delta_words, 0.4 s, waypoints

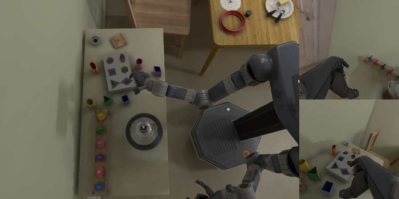R -76 1324 424, -40 91 -13, -32 -1 95, 54, tips 14 -1 124, 15 94 125, 6 43 74, -10 40 66, -21 39 59. L 219 1293 -114, -69 57 44, 54 0 84, 51, tips 15 -2 125, 15 -92 125, 6 -43 74, -10 -40 66, -21 -39 60. Base. Camera 1499, 1 97 25, 100 -1 0

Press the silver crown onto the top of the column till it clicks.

R left 4 down 4 away 2 tipaway 0 open 1t500500500i500501500m500500500r500500500l500500500 L left 4 down 1 away 2 tipaway 0 open 1t500500500i499500500m500500500r500500500l500500499 B553437497
